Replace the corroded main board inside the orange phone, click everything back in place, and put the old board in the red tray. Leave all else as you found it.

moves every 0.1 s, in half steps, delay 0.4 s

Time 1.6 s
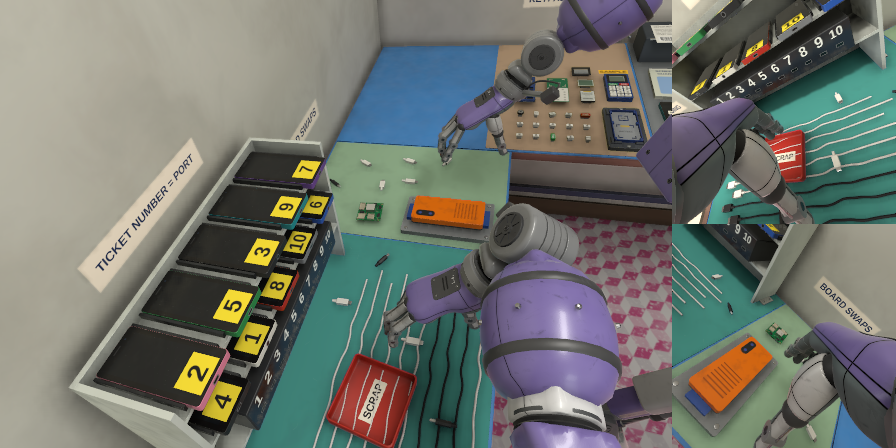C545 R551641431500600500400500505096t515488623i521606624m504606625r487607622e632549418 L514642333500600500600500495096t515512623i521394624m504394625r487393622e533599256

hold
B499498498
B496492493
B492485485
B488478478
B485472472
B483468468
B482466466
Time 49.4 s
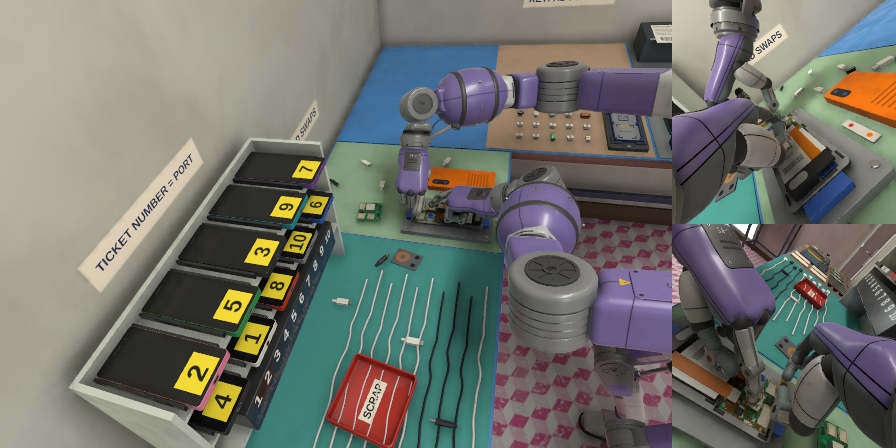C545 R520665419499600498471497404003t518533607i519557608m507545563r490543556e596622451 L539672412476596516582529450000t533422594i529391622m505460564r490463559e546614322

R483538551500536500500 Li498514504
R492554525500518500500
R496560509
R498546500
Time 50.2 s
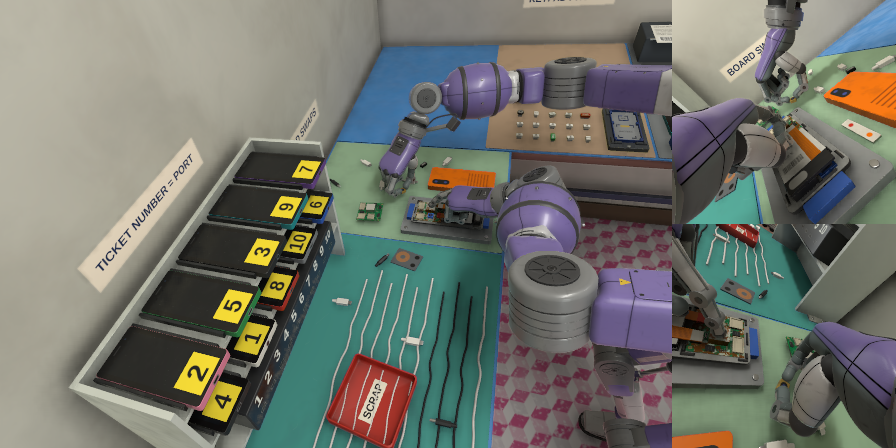C545 R512674441498600498426497432003t518533607i518557608m507545563r490543556e601623454 L539672412476596516582529450000t533422594i528391621m505460564r490463559e546614322

Rt500503498i501497498 L501502496
Rt500501500i500499500 L501486496493502494500
R500502502t500499500i500501500 L496480493493510494500
R500500500t500498500i500502500 L487480484493520494500i499509503
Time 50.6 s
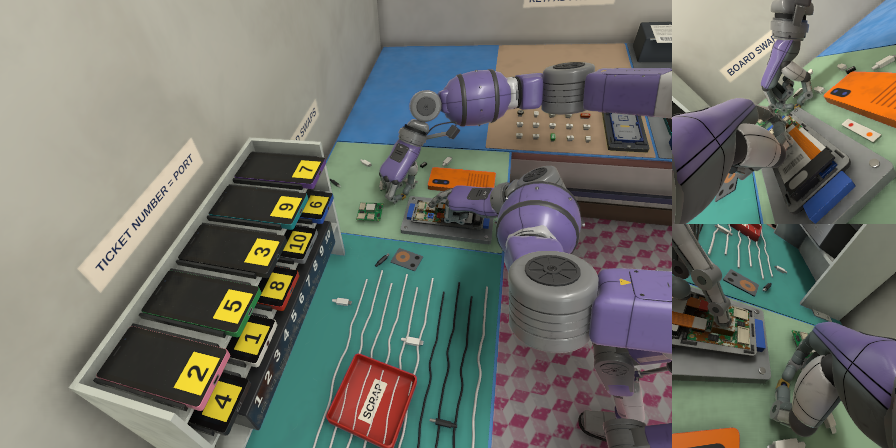C545 R512677441498600498427497432003t518534606i518557608m507545563r490543556e601625454 L539672412476596516582529450000t533422594i529391621m505460564r490463559e546614322

R500488500t500497500i500503500 L472486472491538494500i500499500e482466434
R500472498t500497500i499504500m500500501 L462492462490556491500i501489497e482454417
R500450498t499499500i499504500m500499505r500498504 L455494451490570491500i501487496e486444408
R501440496500504500500m500498507r500497506 L455494448490572491500i501492497
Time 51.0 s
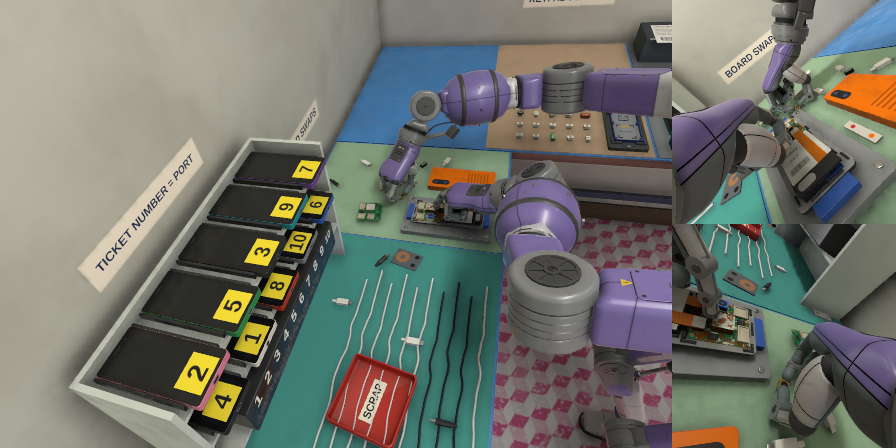C545 R512677442498600498427497432003t519533606i518558608m507545563r490543556e601625454 L539669411478597514581526447000t533422594i528402625m505460564r490463559e546612321

R504448491500514500500i500501500m500499507r500498507 L461494457493562494500i500496498
R513470483500524500500m500500506r500500505e531484524 L469494469495546495500i500498499
R517482473500536500500r500500503e538482528 L474498479497534495500e503466495
R524492463500552498500r500500502 L483506487499522498500e500502494
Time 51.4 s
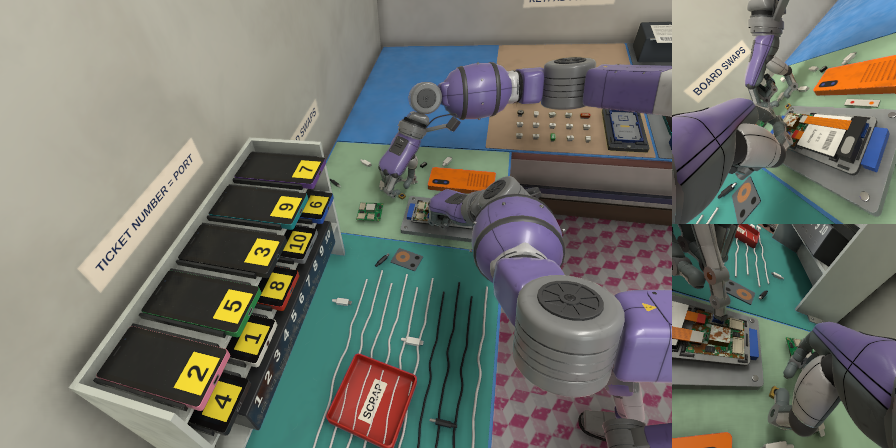C545 R512670441498600498426497432008t518530606i518563608m507544566r490541559e602623455 L531668402490599513552517416000t533422594i528393623m505460564r490463559e542603306

R529500450500564498500 L493520494e497526497
R533500442498572500500e533508515 L500522500498504500500e499522504
R534498440498574501500m500500501e514520501 L503522505e498514508
R532500446500572502500 L501518504e499508510
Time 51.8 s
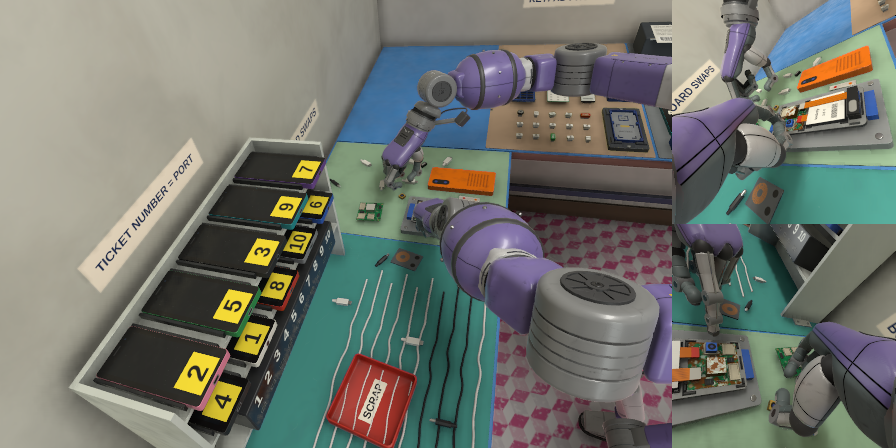C545 R515664437498600499414498449008t518531606i518563608m507544573r490540565e607618459 L525667396497599512524513404000t533422594i529390621m505460564r490463559e543592300

R528500447500568500500 L500518500
R520500460500554500500 L500516498
R513500474500536500500 L500516500498500500500
R506502491500518500500
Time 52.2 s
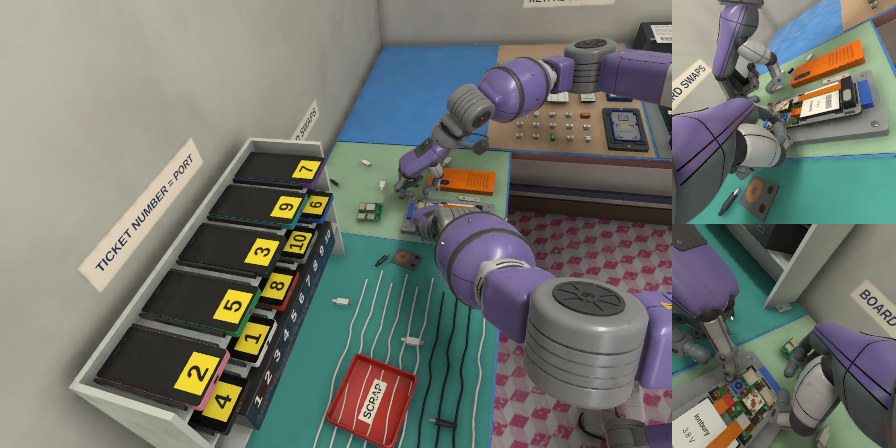C545 R522664426498600500400498496008t518531606i518563608m507544574r490540566e614619462 L525671397497599512521512403000t533422594i529390621m505460564r490463559e542596300

R500502498 Li499502501
L502512500
hold
hold
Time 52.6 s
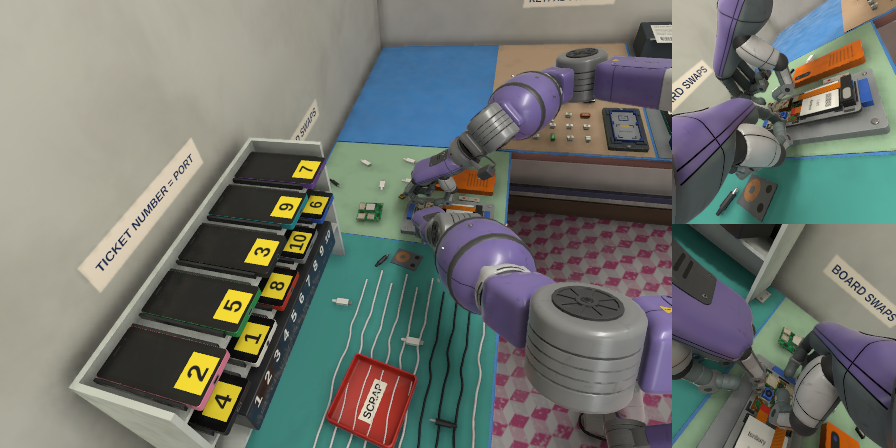C545 R526663418497600501405497530008t518531606i518563608m507544574r490540566e610622460 L525671397497599514521515403000t533422594i529389621m505460564r490463559e542597300

R499514498 Li499502501
R499526496 Li499503501
R499532496
R499528498
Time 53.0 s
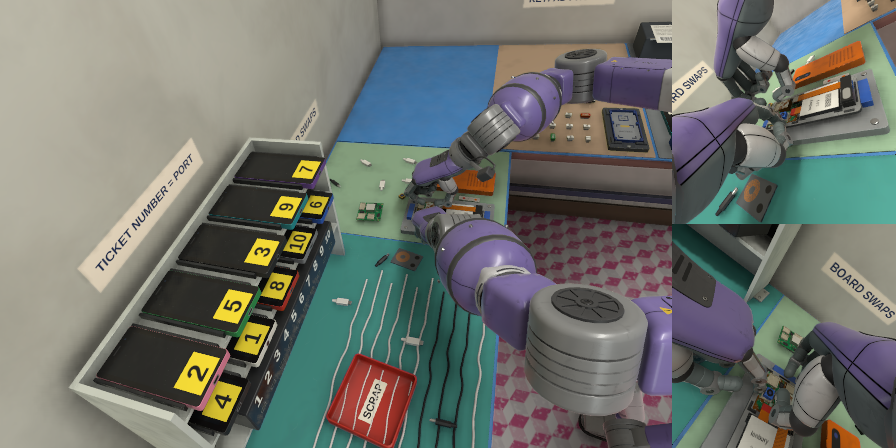C545 R526664418497600501405497530008t518531606i518563608m507544574r490540566e609622459 L525671397497599515521515403000t533422594i529389621m505460564r490463559e542597299

R498526500 Li500503502
R498520500
hold
Li500502501
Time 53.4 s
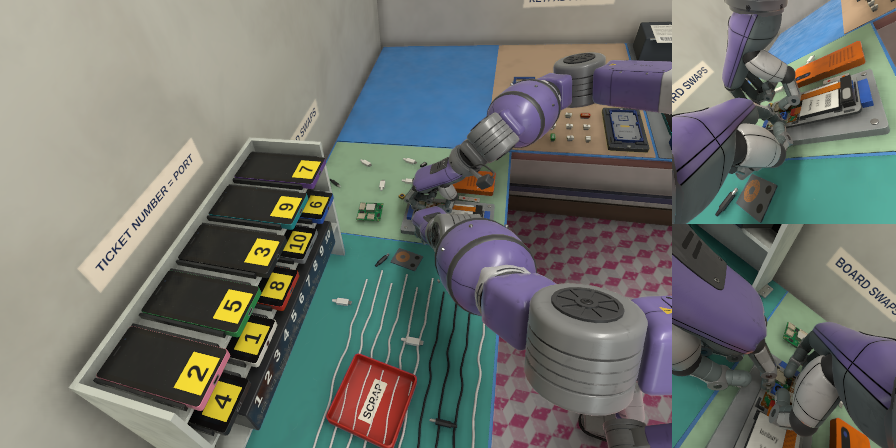C545 R526668417497600501405497530008t518531606i518563608m507544574r490540566e609624459 L525671397497599515521515403000t533422594i529389621m505460564r490463559e542597299

R500504502t500500501 Li500501500
hold
Rt500502501i500497500
Rt500504501i500495500 Li499503501
R500506502i501495500 Li499504501
Rt500503500i501495500
Rt500499500i501495500
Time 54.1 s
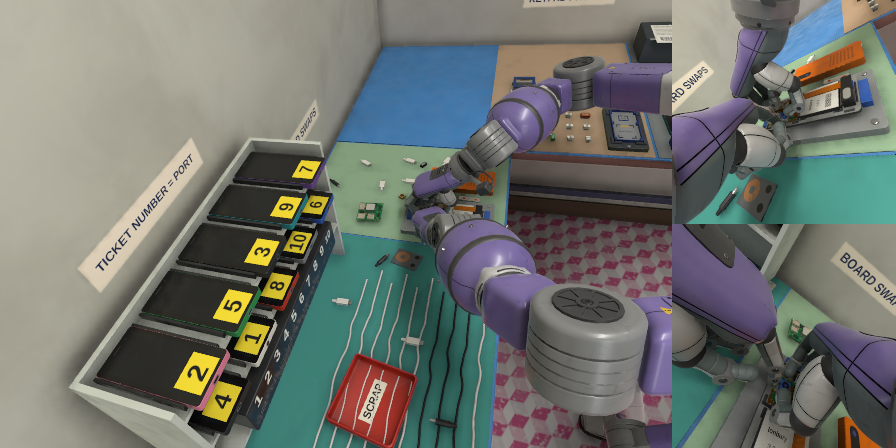C545 R526671417497600501405497530007t517531606i518563608m507544574r490540566e609626458 L525671397497599515521515403000t533422594i529389621m505460564r490463559e542597299

Rt500499499i500498498 Li500504502
Rt501505497i501493495m500500497r500500498 Li500505502
Rt501512495i502489493r500500497
Rt502513494i503488493m500500497r500500497
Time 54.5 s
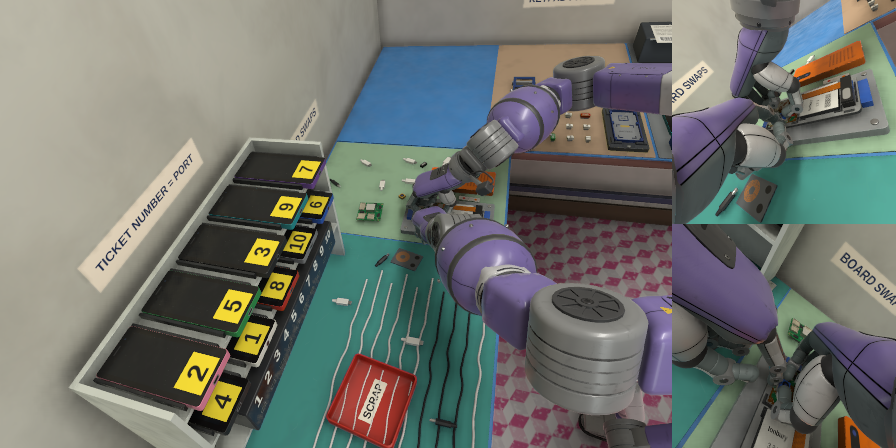C545 R526671417497600501405497530001t517535606i519558608m507544574r490540566e609626458 L525671397497599515521515403000t533422594i528389621m505460564r490463559e542597299

Rt502514493i503486492m500500497r500500497
R500502502m500500497r500500497
R500500502m500500497r500500497
R500498502i503485491m500500497r500501497
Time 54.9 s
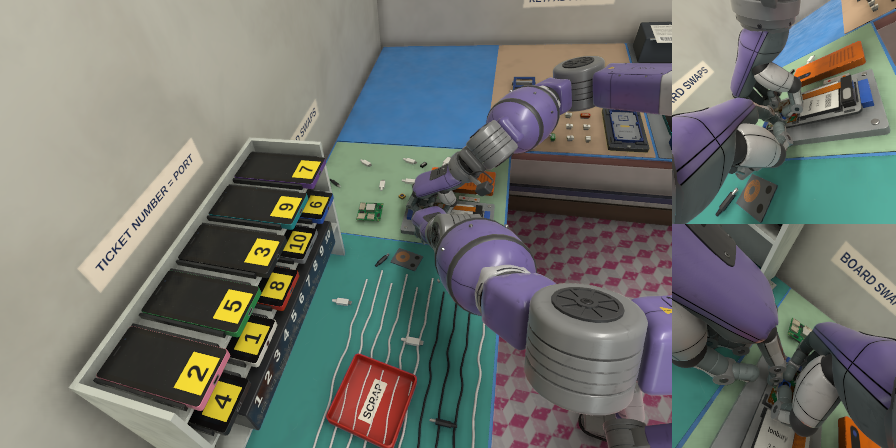C545 R526671417497600501405497530001t517534605i518557608m507544572r490540564e609626458 L525671397497599515521515403000t533422594i529390621m505460564r490463559e542597299

R500496502
Rm500500497r500501498 Li499505502
R500496500
Rt501514492m500500497r500501498
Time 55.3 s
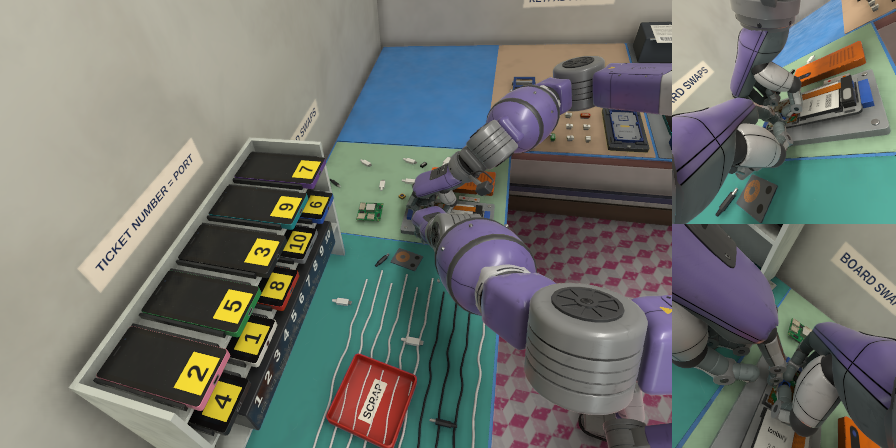C545 R526671417497600501405497530001t517534606i518557608m507544568r490540560e609626458 L525671397497599515521515403000t533422594i529390621m505460564r490463559e542597299

hold
Rm500501499r500501499
hold
R500498502
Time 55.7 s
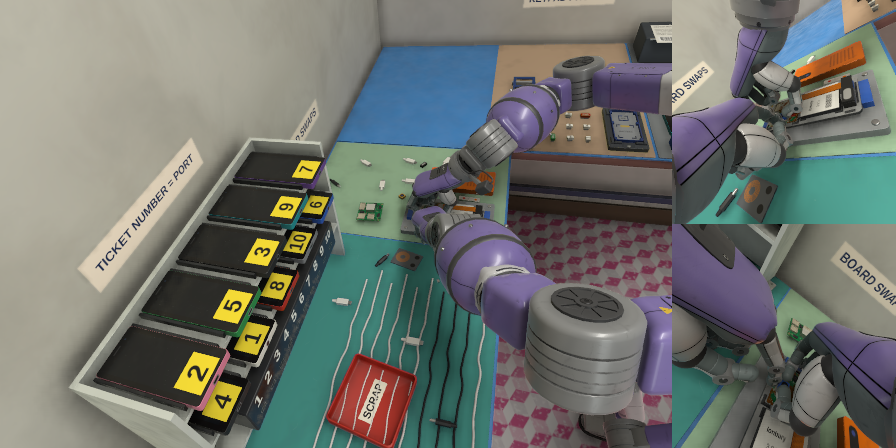C545 R526671417498600501405497530001t518534606i519557609m507544565r490542557e609626458 L525671397497599515521515403000t533422594i529390621m505460564r490463559e542597299

R500496502
Li499505502
hold
hold
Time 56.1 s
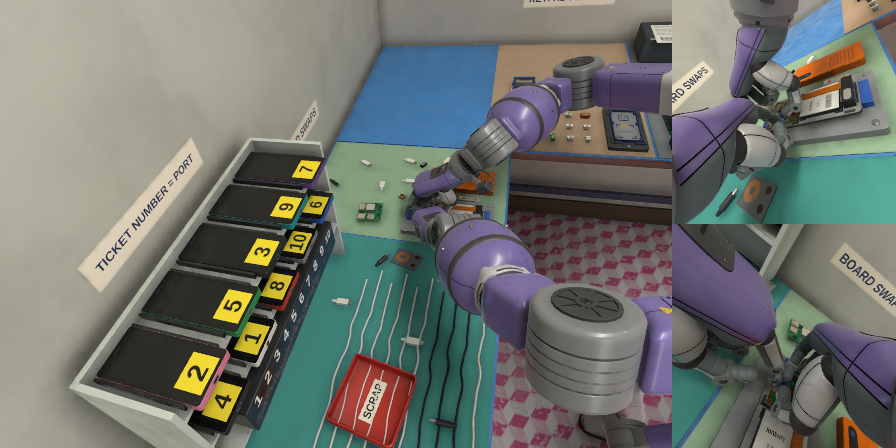C545 R526670417497600501405497530001t518534606i519557609m507545563r490543556e609626458 L525671397497599515521515403000t533422594i529390621m505460564r490463559e542597299

hold
Rt502513492i502487491 Li500506502
R498500500t501511494i501489493
R498492500t501509495i501490494
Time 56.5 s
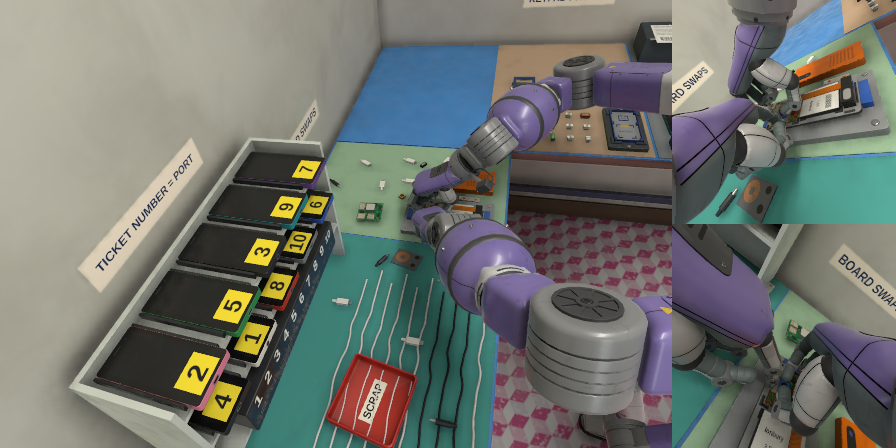C545 R526670417497600501405497530001t517534607i519557609m507545563r490543556e609625458 L525671397497599515521515403000t533422594i529390621m505460564r490463559e542597299

R500482502t501509495i502491494 L500510498
R502474507t501508496i502492495 L500500498
R506472516t501507496 L500486494
R515482539i502493496 L494468476
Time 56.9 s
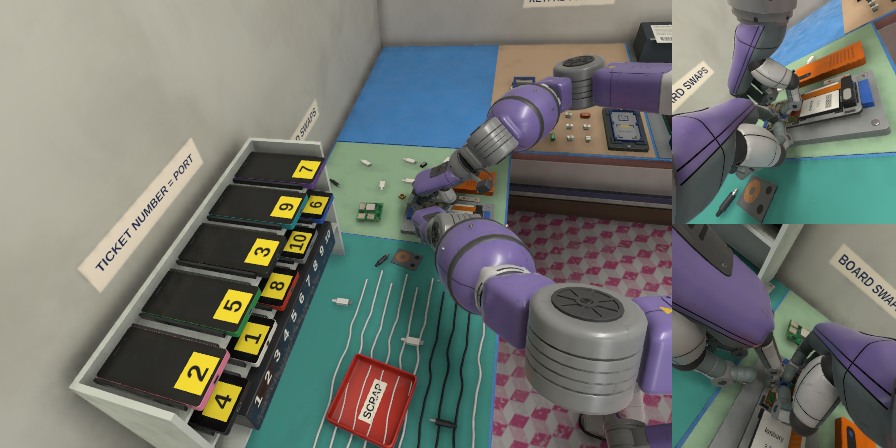C545 R526670417497600501405497530002t518534607i518557608m507545563r490543556e609625458 L525671397497599515521515403000t533422594i529390621m505460564r490463559e542597299

R525494564i501494496e552478532 L487450453i500499500
R533500581 L478442431i500496498
R536506585 L471438410i500496498
R527522567t501506497 L466444397i500497499e523488403
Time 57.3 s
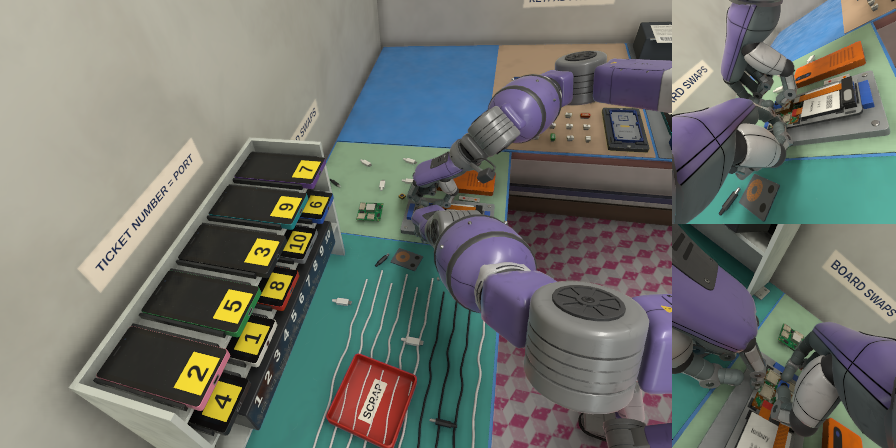C545 R527664420497600501405497530002t518534607i519556608m507545563r490543556e610623459 L525669396498599513521513403000t533422594i529395623m505460564r490463559e542596299

R517540546 L464454388e526496404
R507554520 L465460386e533506403
R502556507 L464464388e534512414
R500544498 L465464392e535510426
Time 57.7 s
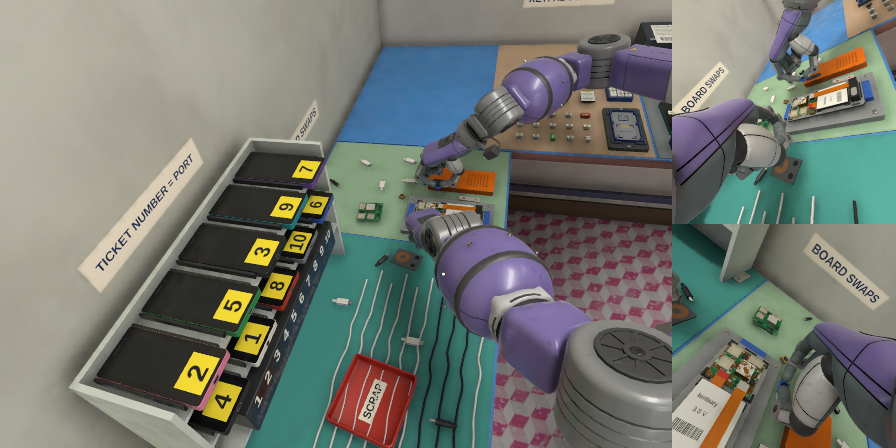C545 R533665436497600501405497530002t518534606i519557608m507545563r490543556e622619466 L520658380497599512521513403000t533422594i529391622m505460564r490463559e544592285

R500526498 L469466403e534504438
R500512500 L477474428
L485484453
L491494477
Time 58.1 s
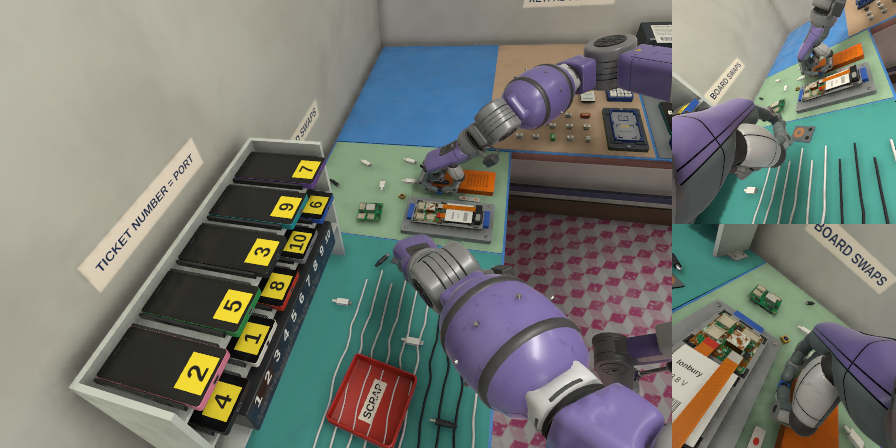C545 R535675440498600501405497530002t518534607i519556608m507545563r490543556e627621466 L513649357497599512521513403000t533422594i529390622m505460564r490463559e551593265

hold
hold
hold
hold
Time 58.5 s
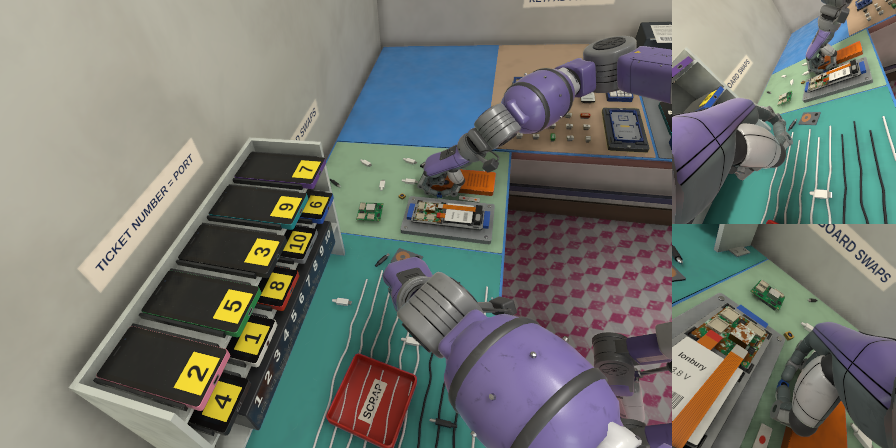C545 R535677439497600501405497530002t518534606i519557608m507545563r490543556e627622466 L508644343497599512521512403000t533422594i529390622m505460564r490463559e556594255

hold
L500502502
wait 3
Rt500503499i500497499 L500500502
R500504500t500500499i500499500
R500506500t500499500i500501500
Rt500498500i500502500
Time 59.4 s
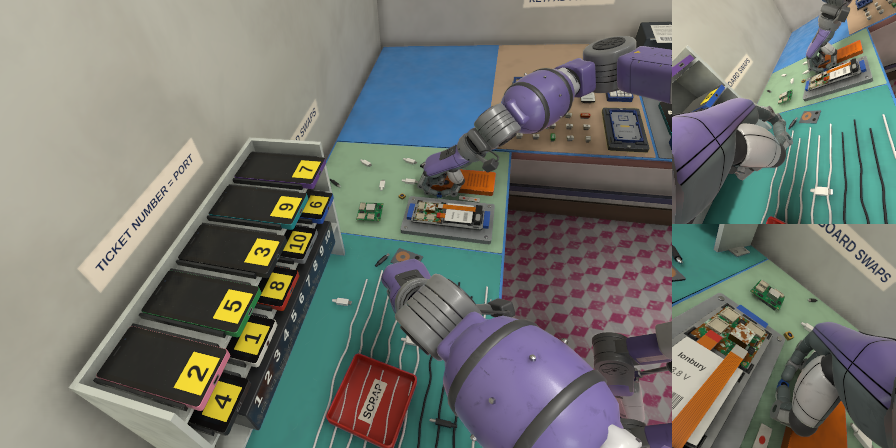C545 R535677439497600501405497530002t518534606i519557608m507545563r490543556e627622466 L508644343497599512521512403000t533422594i529390622m505460564r490463559e556594255

Rt500497501i500503500
Rt500496501i500503500
Rt500497500i500504500m500500502r500499502
Rt500499500m500499504r500499504
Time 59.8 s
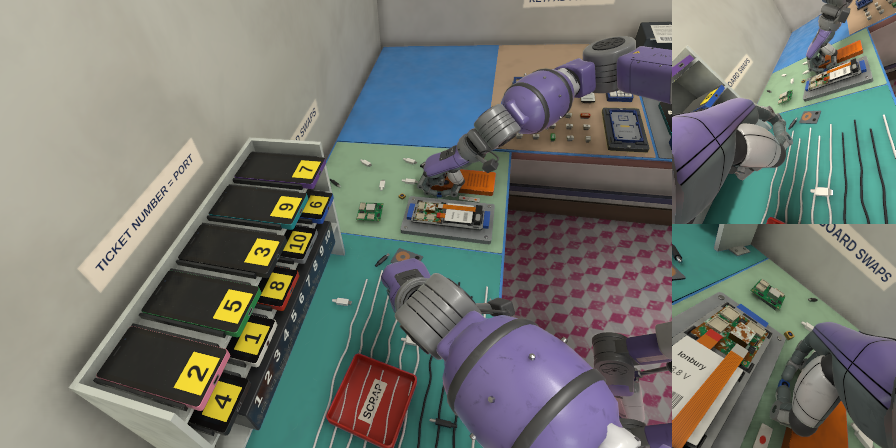C545 R535678440497600501405497530003t518533606i519558608m507545563r490543556e627622466 L508644343497599512521512403000t533422594i529390622m505460564r490463559e556594255

Rt499501500i499502500m500499504r500499504
Rm500499505r500499505
R500492500m499500506r500499505
R500480500m499500505r500499504
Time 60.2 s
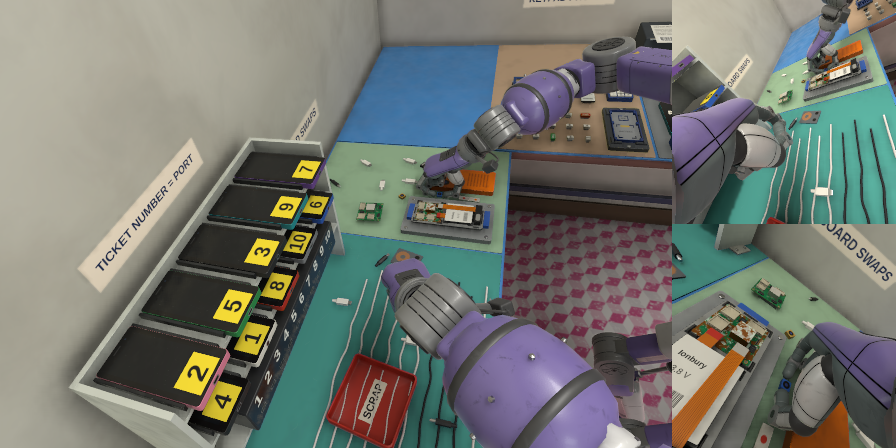C545 R535678439498600501405497530009t518529606i519562608m507545564r490542557e627622466 L508644343497599512521512403000t533422594i529390622m505460564r490463559e556594255

R500462500m500500504r500500503
R500442498m500500502r500500502
R507438489498498500500
R515450475496496501500
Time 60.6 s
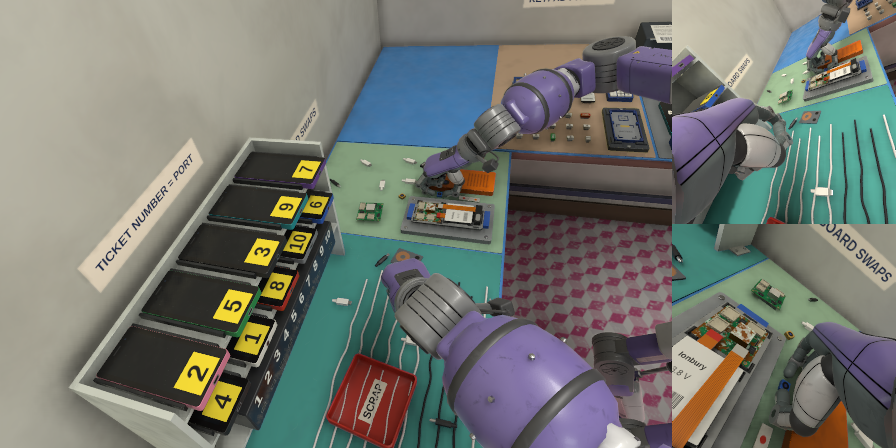C545 R535677439497600501405497530008t517530606i518563608m506543571r490541563e627622466 L508644343497599512521512403000t533422594i529390622m505460564r490463559e556594255

R527472451492494500500
R541488426488490499500
R550498409485486500500e512496503
R552500410485486500500
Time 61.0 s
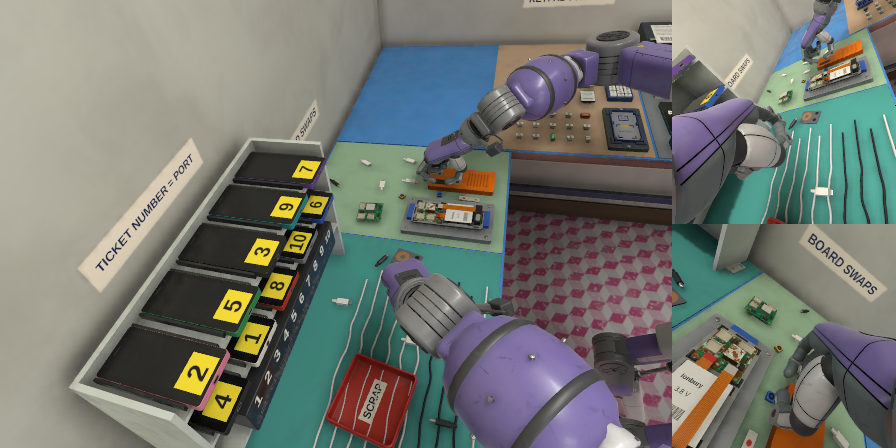C545 R535666438497600500404497529008t517530606i518563608m506543574r490540566e627619467 L508644343497599512521512403000t533422594i529390622m505460564r490463559e556594255

R545500421488488499500
R534502440492492500500
R517502467494494500500
R508500485
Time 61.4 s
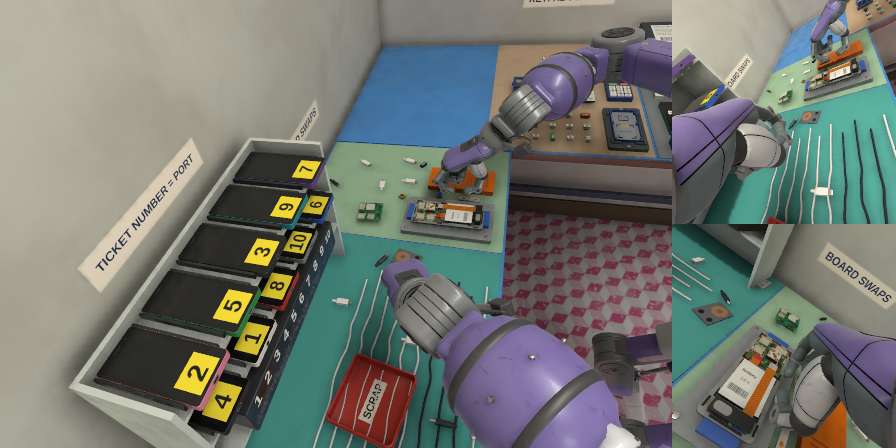C545 R544663422497600492403499522008t517530606i518563608m506543574r490540566e629618468 L508644343498599512521512403000t533422594i529390622m505460564r490463559e556594255

hold
hold
hold
hold
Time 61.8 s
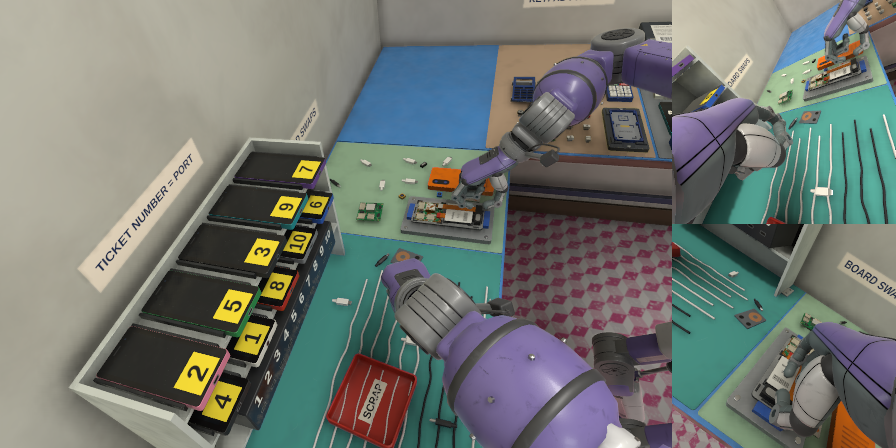C545 R550664411497599486401500517008t517530606i518563608m506543574r490540566e630619468 L508644343498599512521512403000t533422594i529390622m505460564r490463559e556594255

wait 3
R500510498t500498500i500502500
R500522498500502500500
R500530498
R500530498
R500524500
R500518500
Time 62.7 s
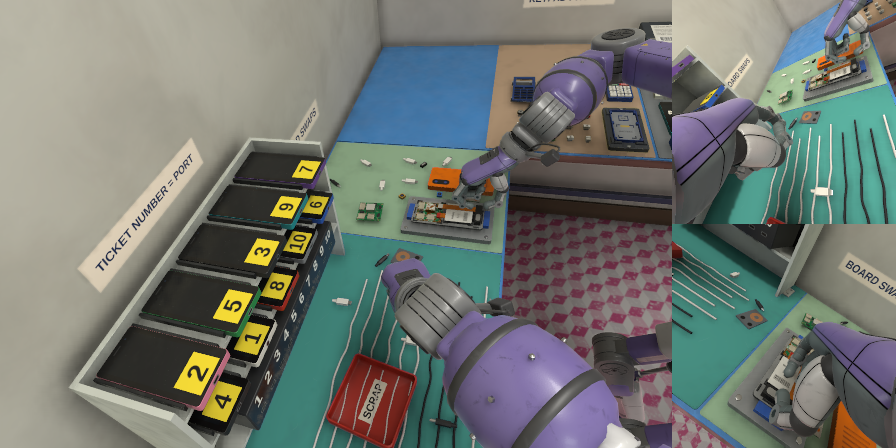C545 R550664411497599486401500517009t517530606i518564608m506543574r490540566e630619468 L508644343497599512521512403000t533422594i529390622m505460564r490463559e556594255

R500510500
hold
hold
R500502500t500505500i500495500
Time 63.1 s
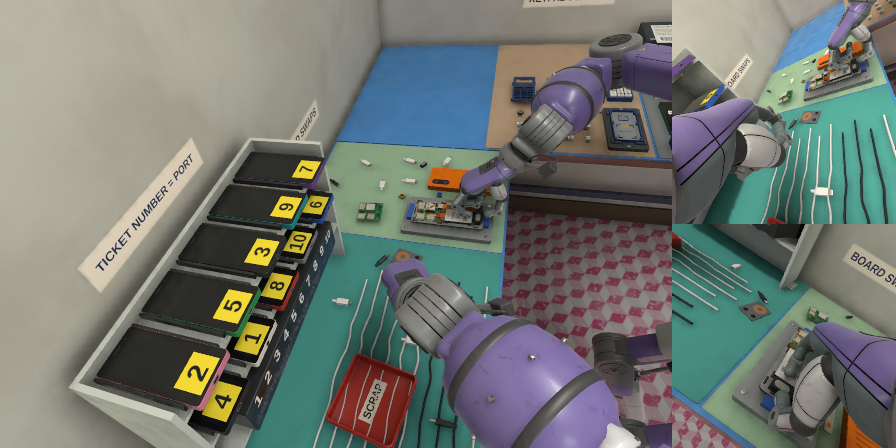C545 R550670411497599486402500517011t517529606i518565608m506543574r490540566e630621467 L508644343497599512521512403000t533422594i529390622m505460564r490463559e556594255

hold
Ri500495500
R500502500t500501500i500495500
Rt500497500i501495500
Rt500498500i500499500
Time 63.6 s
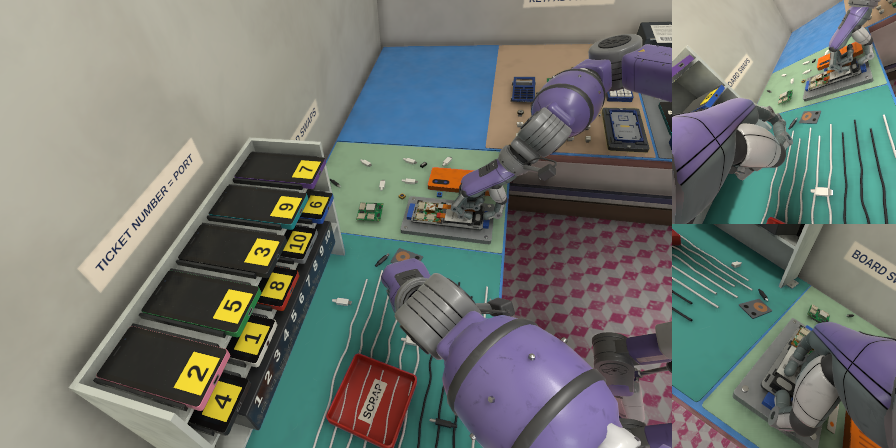C545 R550671411497599486402500517009t517530606i518564608m506543574r490540566e630622467 L508644343497599512521512403000t533422594i529390622m505460564r490463559e556594255

Rt501509495i502492495m500500499r500500499
Rt502519490i503484489m500500497r500500497
Rt503524485i505479484
Rm500500497r500500497
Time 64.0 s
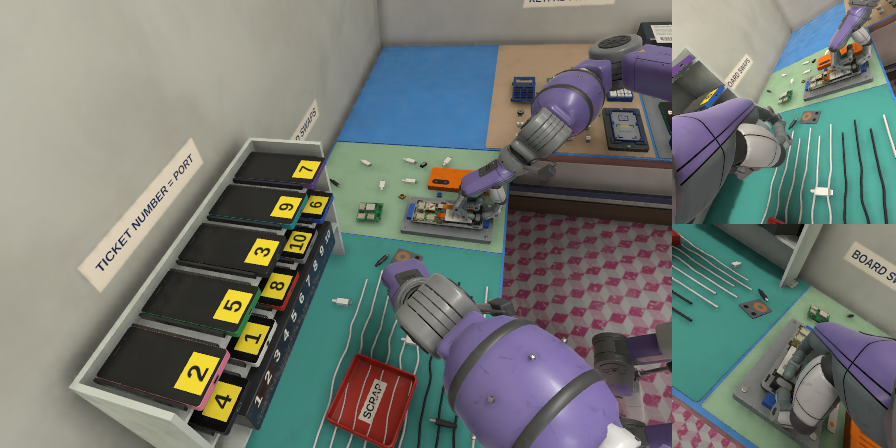C545 R550671411497599486402500517004t517532607i518559608m506543574r490540566e630622467 L508644343497599512521512403000t533422594i529390622m505460564r490463559e556594255

Rt503525484i505477483m500500497r500500497
R500496500m500500497
R500490500m500500497r500500497
R500484500
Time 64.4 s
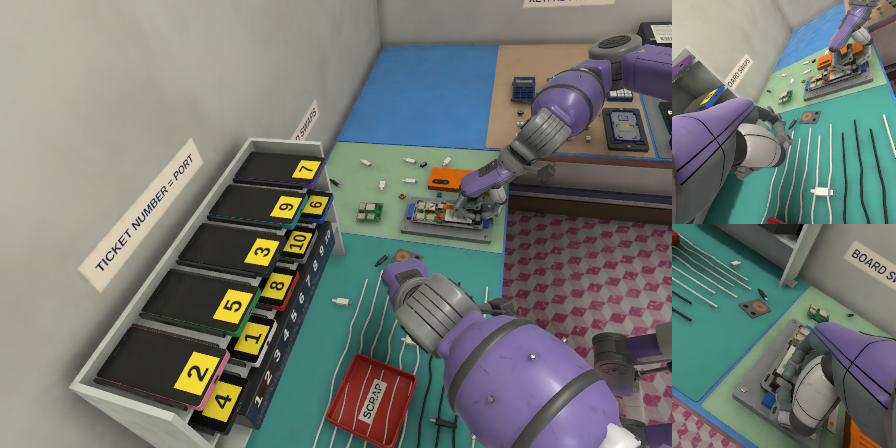C545 R550671411497599486402500518003t517533606i518558608m506543571r490540563e630622467 L508644343497599512521512403000t533422594i529390622m505460564r490463559e556594255

R500476500i506476481m500500497r500501497
R500472500t503523484i505478483m500500497
R499474498t503521485i505480485r500501498
R496478484500502498500m500501498r500501498
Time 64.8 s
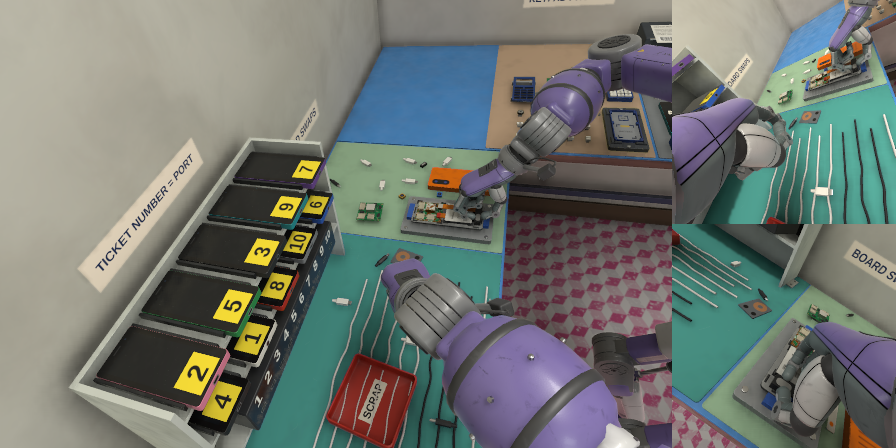C545 R550671411498599486402500518002t517534607i518558609m506543567r490541560e630622467 L508644343498599512521512403000t533422594i529390622m505460564r490463559e556594255

R490482465r500501499
R484492434500506500500e428520474
R480498408500508500500e404530457
R478500400500510500500e396534445
